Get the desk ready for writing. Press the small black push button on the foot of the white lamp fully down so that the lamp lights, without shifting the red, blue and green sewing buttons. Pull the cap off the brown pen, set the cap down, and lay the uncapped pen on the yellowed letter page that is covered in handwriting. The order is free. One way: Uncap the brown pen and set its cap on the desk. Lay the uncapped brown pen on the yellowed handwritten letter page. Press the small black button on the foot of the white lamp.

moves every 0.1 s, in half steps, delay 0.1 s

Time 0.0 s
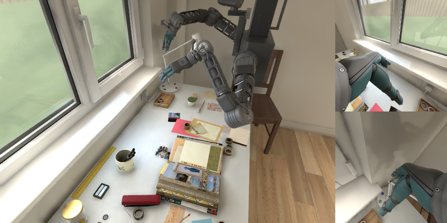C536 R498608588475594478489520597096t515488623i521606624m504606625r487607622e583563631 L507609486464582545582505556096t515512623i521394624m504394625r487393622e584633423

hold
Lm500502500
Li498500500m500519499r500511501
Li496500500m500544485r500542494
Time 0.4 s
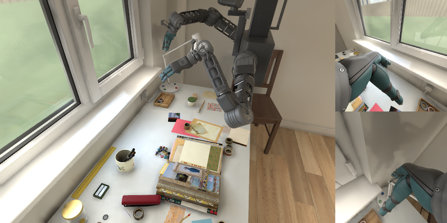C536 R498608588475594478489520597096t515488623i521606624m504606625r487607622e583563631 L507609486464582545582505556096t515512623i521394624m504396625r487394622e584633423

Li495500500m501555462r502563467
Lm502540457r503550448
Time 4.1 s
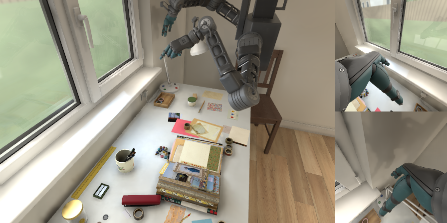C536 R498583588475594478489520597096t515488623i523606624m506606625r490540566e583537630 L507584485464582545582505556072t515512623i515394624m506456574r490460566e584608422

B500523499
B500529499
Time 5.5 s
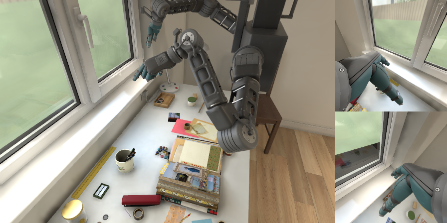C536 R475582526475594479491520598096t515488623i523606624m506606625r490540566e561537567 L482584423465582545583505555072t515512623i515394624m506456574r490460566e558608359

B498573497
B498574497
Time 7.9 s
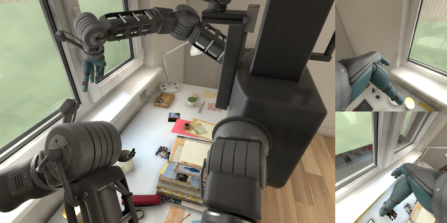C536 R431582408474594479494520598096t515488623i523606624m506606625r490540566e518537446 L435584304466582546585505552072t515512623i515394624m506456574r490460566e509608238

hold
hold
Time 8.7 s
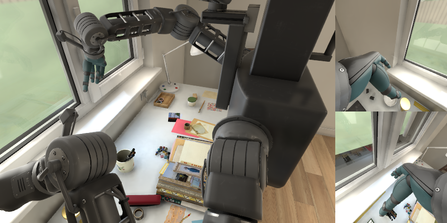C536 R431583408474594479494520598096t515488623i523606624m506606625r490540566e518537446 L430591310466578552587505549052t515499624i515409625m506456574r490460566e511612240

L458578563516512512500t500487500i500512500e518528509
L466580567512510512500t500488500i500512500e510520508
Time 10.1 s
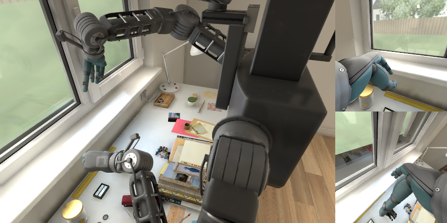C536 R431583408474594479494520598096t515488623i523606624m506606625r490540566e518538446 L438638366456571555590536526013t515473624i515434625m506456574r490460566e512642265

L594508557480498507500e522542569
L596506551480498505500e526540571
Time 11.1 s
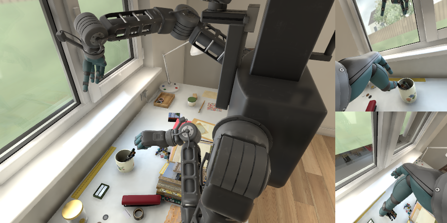C536 R431583408474594479494520598096t515488623i523606624m506606625r490540566e518537446 L476645390447581527585549519014t515474624i516433625m506456574r490460566e523657298

L500500500
L498502502t501499500
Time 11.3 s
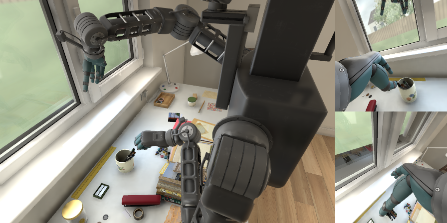C536 R431583408474594479494520598096t515488623i523606624m506606625r490540566e518537446 L476645389448581527585548519014t515474624i516433625m506456574r490460566e523657298

L490518506t501492499i500506499m500500499r500500499
L480534509t500499500i499500500m500500499r500501500
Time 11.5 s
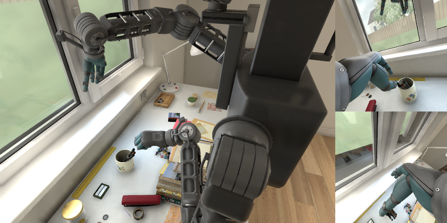C536 R431583408474594479494520598096t515488623i523606624m506606625r490540566e518537446 L476645390448581527586548519014t515473624i516433625m506456574r490460566e523657298

L472550513t501490498i501509498m500500498r500500499
L465558517t500503501i500498501m500500501r500500501
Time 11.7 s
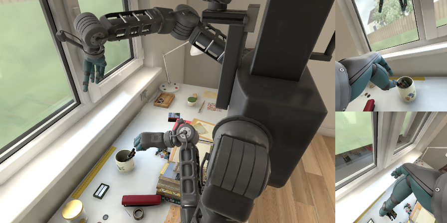C536 R431583408474594479494520598096t515488623i523606624m506606625r490540566e518537446 L474648390448581527586548519009t515470624i516436625m506456574r490460566e523657298

L467556517m500500501
L472546515i499495501e486498502
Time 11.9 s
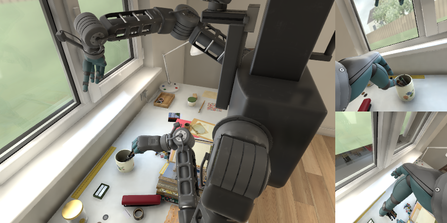C536 R431583408474594479494520598096t515488623i523606624m506606625r490540566e518537446 L471654392448581527586548519004t516467623i516438624m506457573r490460566e523657297

L478536511
L484526510
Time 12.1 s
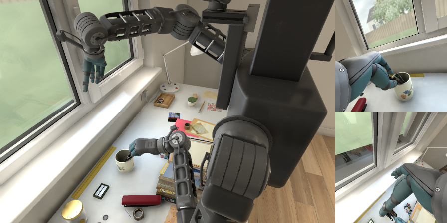C536 R431583408474594479494520598096t515488623i523606624m506606625r490540566e518537446 L468660393448581527586548519010t515471624i516435626m506457574r490460566e522657297

L492514506t500501500
hold
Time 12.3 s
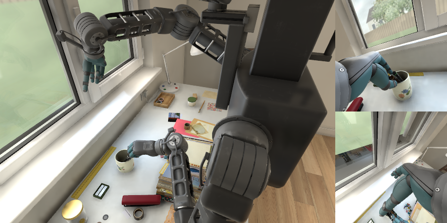C536 R431582408474594479494520598096t515488623i523606624m506606625r490540566e518537446 L465664395448581527586548519012t515472625i515434625m506456574r490460567e521657298

L500500500
hold
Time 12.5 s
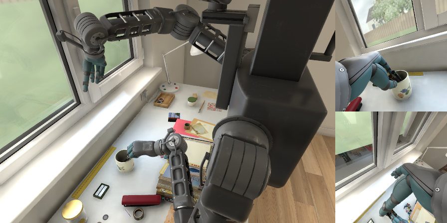C536 R431582408474594479494520598096t515488623i523606624m506606625r490540566e518537446 L465664395448581527586548519012t515473625i515434625m506456574r490460567e521657298

Lt500494500i500505500
L498496498
L498494498i500505500
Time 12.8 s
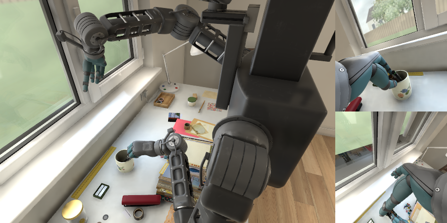C536 R431583408474594479494520598096t515488623i523606624m506606625r490540566e518537446 L465664395448581527586548519009t515470625i515436626m506456574r490460567e521657298

L498496498t500495500i501505500
Lt500495500i501505500
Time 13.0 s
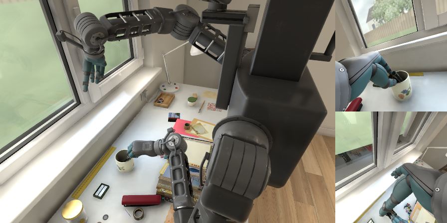C536 R431583408474594479494520598096t515488623i523606624m506606625r490540566e518537446 L464664395448581527586548519004t515467625i515439626m506456574r490460567e521657297

Lt500495500i501505500
Lt500497499i500503499r500500499
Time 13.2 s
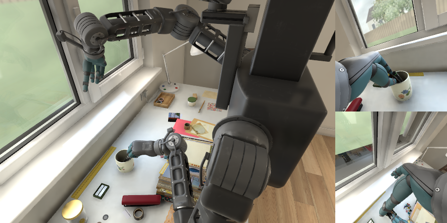C536 R431583408474594479494520598096t515488623i523606624m506606625r490540566e518537446 L464664395448581527586548519001t515465625i516441626m506456574r490460567e521657297

Lt501493497i501507497m500500498r500500498
Lt501489496i501511496m500500497r500500497
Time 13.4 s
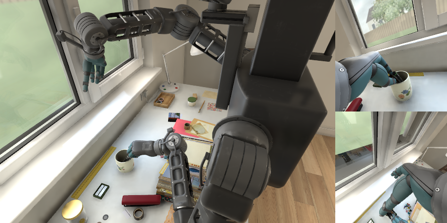C536 R431583408474594479494520598096t515488623i523606624m506606625r490540566e518537446 L464664394448581527586548519001t515465625i516442626m506456574r490460566e521657297

Lt502488496i502511496m500500497r500500497
Lm500500497r500500497
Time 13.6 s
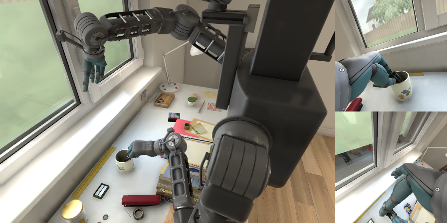C536 R431583408474594479494520598096t515488623i523606624m506606625r490540566e518537446 L464664394448581527586548519000t515464624i516442625m506456572r490460564e521657297

Lm500500497r500500497
Lm500500497r500500497
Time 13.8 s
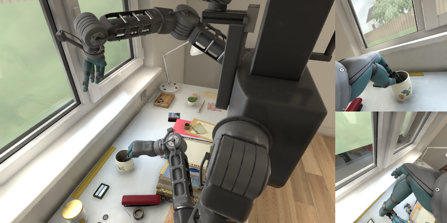C536 R431583408474594479494520598096t515488623i523606624m506606625r490540566e518537446 L464664394448581527586548519000t515464624i516443625m506456570r490460562e521657297

Lm500500497r500500497
hold
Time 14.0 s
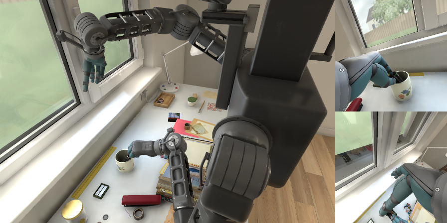C536 R431583408474594479494520598096t515488623i523606624m506606625r490540566e518537446 L464664394448581527586548519000t515464624i516443625m506456569r490460561e521657297

Rt500505501i500493501m500494500 L502496500t502487496i502512496m500500497r500499497
R504502508498496498500t500512501i500485501m500488500 L508480496t502485495i502514495m500500497
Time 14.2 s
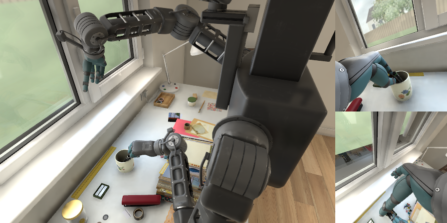C536 R431583408474594479494520598096t515488623i523605624m506606625r490540566e518537446 L464664394448581527586548519000t515464624i516443625m507456567r490460559e521657297

R506504516494490496500t500513501i501486501m500488500 L518464491t502484495m500500497
R509508524490482496500t500513500i501489500m500488500 L526448485i502515494m500499498r500499499
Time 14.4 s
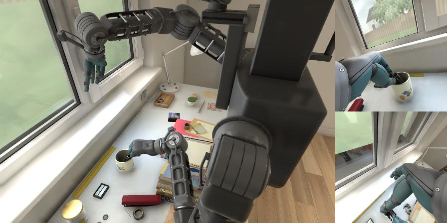C536 R432583409476594478492521597084t515496624i523594626m506598625r490540566e519538447 L465661394448581527586548519000t515464624i517443625m507456565r490459557e521657297

R513510528488478494500t500512500i500489500m500488500 L533438483m500499498e502500504
R519512533488476494500t500513500i500489500m500488500 L535432483
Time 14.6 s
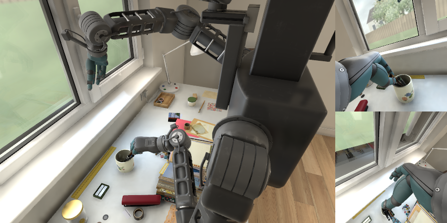C536 R433584411480594472485525596070t515504624i524588626m506591625r490540566e520538452 L469655392448581527586548519000t515463624i517443625m507455564r490458557e522657297

R521514533488474494500t500513500i500489500m500488500 L533430481t503485494r500499499
R527516531486472494500t500511500i500489500m500488500 L535430481
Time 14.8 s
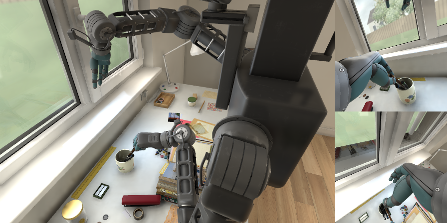C536 R435585415485593467477530593054t515512624i524580626m506583625r490540566e522540458 L472647390448581527586548519000t515463624i517443625m507455563r490458556e522657298

R529516529486472496500t500509500i500494500m500490500 L532434487500502502500
R533516529486472498500t500502500i500495500m500495500 L517444521500510508500e501504530
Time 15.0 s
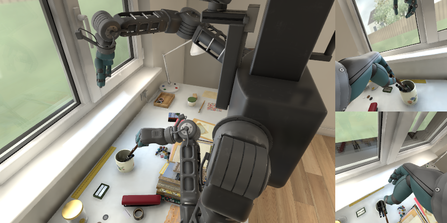C536 R438587418491591460469535588040t515519624i524573626m506575625r490540566e525542464 L476639389448581527586548518000t515463624i517443625m507455563r490457556e523658300

R535516529488472498500t500503500m500497500 L502460556502522512500
R539518529488472498500i500497499 L498484574506530510500
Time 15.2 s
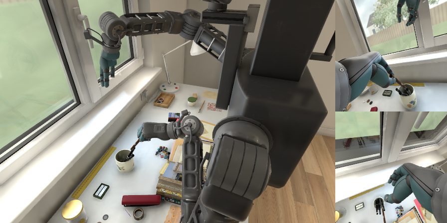C536 R441588420495590456462539584036t515521624i524572626m506572625r490540566e529544471 L477635390447580529585550516000t515464624i517443625m507455563r490457556e523658303

R543522527488470498500t500507499i499496499m500495499r500500498 L500504574508534506500
R547524527488470500500t500501500i500501500m500499500r500501500 L506512564508536500500
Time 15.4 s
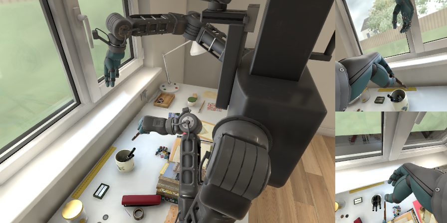C536 R445590423500588452454542578033t515522624i524570625m506571625r490540566e533547477 L477632399448577536584553507000t515464624i517443625m507455563r490457556e521658306

R549526530488472502500m500501500r500500501 L512514556508536498500
R551528532488472502500r500500501 L517512547508536496500e491498480
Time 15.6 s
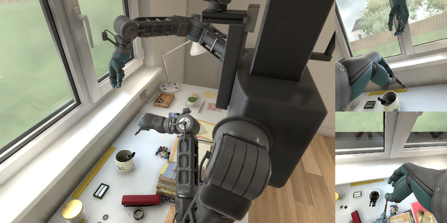C536 R452593427507585448443546568029t515525624i523569625m506569625r490541565e538550483 L478634408454576546584554495000t515464624i517443625m507455563r490457556e519657305

R553530534488472502500 L521510541510536494500
R557534536488472504500 L525510535510536494500
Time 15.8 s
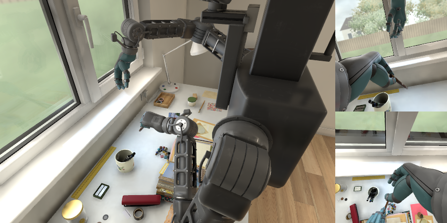C536 R458597430512583445436549560032t515523624i524571625m506570625r490540566e543554489 L480635413462575554584552486000t515464624i517443625m507455563r490457556e517657304

R559538540488472504500e571536542 L525510531510536496500t504484495
R559542544488472504500 L527508529510536494500
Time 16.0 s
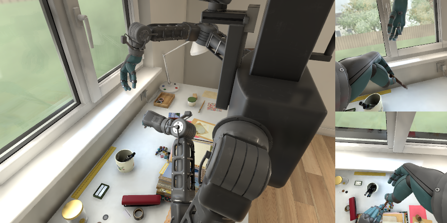C536 R464600434517580443430551550032t515523624i524571625m506571625r490540566e550559494 L483636417471573562582552477000t515464624i517443625m507455563r490457556e516656301

R559544546490472506500 L529506527510534494500
R559546548490474506500 L529504525510534494500
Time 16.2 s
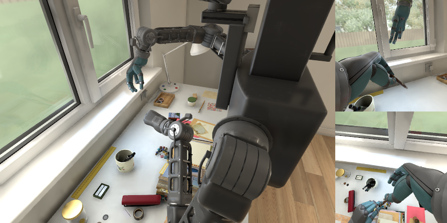C536 R471605439522578442424551540032t515523624i524571625m506571625r490540566e558563499 L487637421482571568580551468000t516464624i517443625m507455563r490457556e513655298

R556548550490476506500 L529506523510534494500
R553552550492476506500 L527504523512534494500e461480479
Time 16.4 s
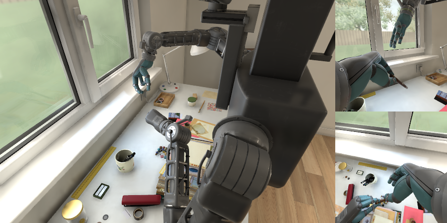C536 R477610444526576441420551531032t515523624i524571625m506571625r490540566e566568502 L490637423492569572576551460000t516464624i517443625m507455563r490457556e510654295

R553554550492478504500 L527502525514534496500e456478485
R551556548492480504500 L525500527516534496500
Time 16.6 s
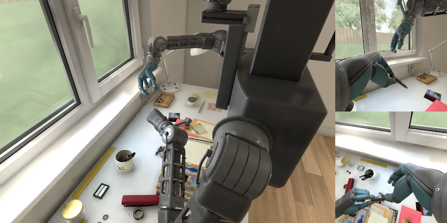C536 R483615449529575441416550522032t515523624i524571625m506571625r490540566e574572504 L494638426502566576572552453000t516464624i517443625m507455563r490457556e506652293

R547560543494480506500 L521500529516532494500
R545564533494478508500 L511496530518528497500
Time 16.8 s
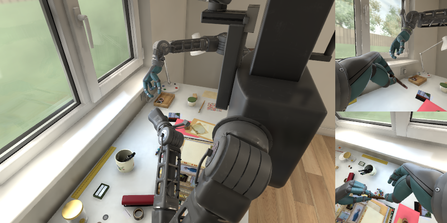C536 R489622455533574441414549514032t515523624i524571625m506571625r490540566e581575505 L497637429513561579566554448000t516464624i517443625m507455563r490457556e502649292

R541566521494480506500 L503496530518522499500
R532560501496486504500 L501496524512516498500
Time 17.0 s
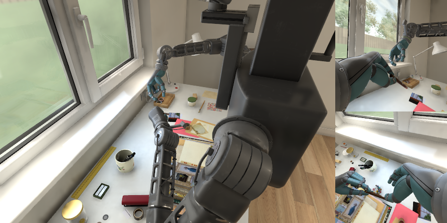C536 R494629458535573442412547506032t515523624i524571625m506571625r490540566e586577505 L498637433521555581562557446000t516464624i517443625m507455563r490457556e498648293

R525550481498492504500 L500496514508510498500
R519536475500496502500 L498498506
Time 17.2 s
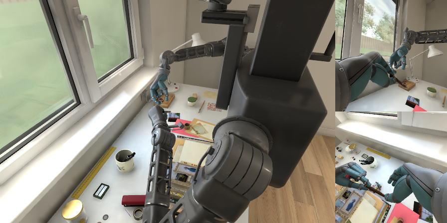C536 R497635457537573442411546501032t515523624i524571625m506571625r490540566e589579505 L498636435525552582559559445000t516464624i517443625m507455563r490457556e496647294

R515526478
R506514490
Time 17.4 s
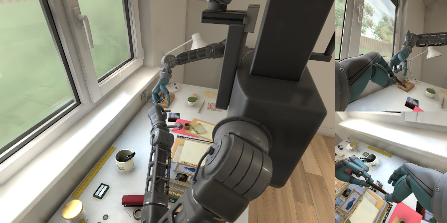C536 R499638455537573443411545500032t515523624i524571625m506571625r490540566e590580505 L498636435526551582559559445000t516464624i517443625m507455563r490457556e495646294

R500504498
L500500500
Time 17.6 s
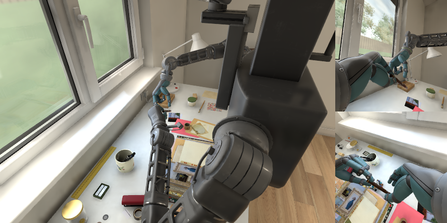C536 R500640454537573443411546500032t515523624i524571625m506571625r490540566e591581505 L498636436526551582559559445000t516464624i517443625m507455563r490457556e495646294

hold
R502502498t500506500i500495500m500495500
R506510494496500500500
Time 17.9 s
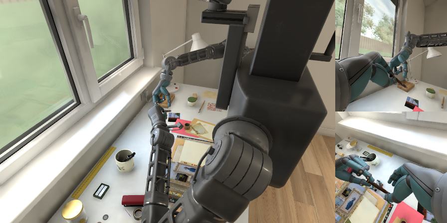C536 R500640454537573443411546500032t515523624i524571625m506571625r490540566e590581505 L498636436526551582559559445000t516464624i517443625m507455563r490457556e495646294

R512520490492502502500i500495500m500495500
R512522486t500505500i500495500m500495500
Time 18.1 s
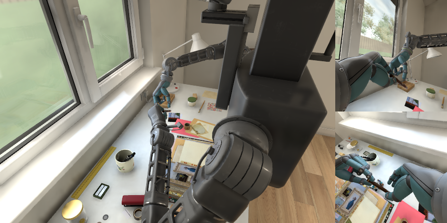C536 R500641453537572441411545499023t515528624i524566625m506566625r490540566e591581505 L498636436526551582559559445000t516464624i517443625m507455563r490457556e495646294

R510518484t500504500i500495500m500495500
R504510490t500504500i500494500m500495500
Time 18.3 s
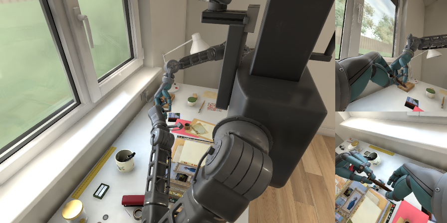C536 R502643451536571440411545499018t515530624i524564626m506563625r490540566e592582505 L498636436526551582559559445000t516464624i517443625m507455563r490457556e495646294

Rt500504500i500494500m500495500
Rt500504500i500494500m500495500
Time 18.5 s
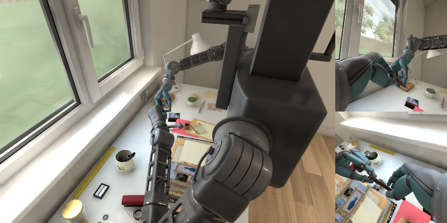C536 R502644451536571440411545499012t515533624i524560626m506560625r490540566e592582504 L498636436526551582559559445000t516464624i517443625m507455563r490457556e495646294

Rt500505500i500494500m500495500
R500500500498500500500t500500499i500499500m500495500
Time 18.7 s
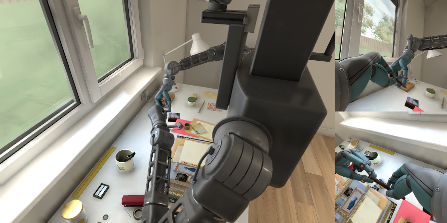C536 R502644451536571440411545499008t515534625i524557626m506558626r490540566e593582504 L498636436526551582559559445000t516464624i517443625m507455563r490457556e495646294

Rt500505499i499497499m500498499
Rt501511497i499495498m500497498r500500498
